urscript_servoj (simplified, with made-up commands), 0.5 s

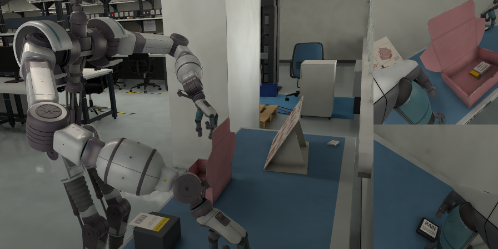R joints 72 43 -82 59 53 -36 38, 867 -416 36, 0 0 -100, 100 -10 0, 43, tips 21 14 153, 21 102 155, 9 54 93. L joints 80 74 -100 127 37 -38 66, 518 242 164, -5 -20 -98, -97 23 0, 24, tips 22 -27 153, 22 -88 155, 9 -54 93. Torso joints 547. Base. Camera 1150 -1190 714, -43 85 -30, 90 44 -6
right: servoj([1.2542, 0.7491, -1.4255, 1.0333, 0.9335, -0.6282, 0.6618])
right: rq_move(163)
right: set_thumb([0.021, 0.014, 0.153])
right: set_index([0.021, 0.102, 0.155])
right: set_middle([0.009, 0.054, 0.093])
left: servoj([1.3972, 1.2911, -1.7399, 2.2102, 0.6468, -0.6693, 1.1494])
left: rq_move(205)
left: set_thumb([0.022, -0.027, 0.153])
left: set_index([0.022, -0.088, 0.155])
left: set_middle([0.009, -0.054, 0.093])
set_torso([0.547])
set_base([0.000, 0.000, 0.0000])

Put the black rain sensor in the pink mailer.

right: servoj([1.2334, 0.7233, -1.4205, 0.9909, 0.9199, -0.6062, 0.6687])
right: set_thumb([0.021, 0.015, 0.153])
left: servoj([1.3980, 1.2895, -1.7398, 2.2088, 0.6482, -0.6700, 1.1488])
left: set_thumb([0.022, -0.028, 0.153])
left: set_middle([0.009, -0.054, 0.094])
set_base([0.000, 0.000, -0.0004])
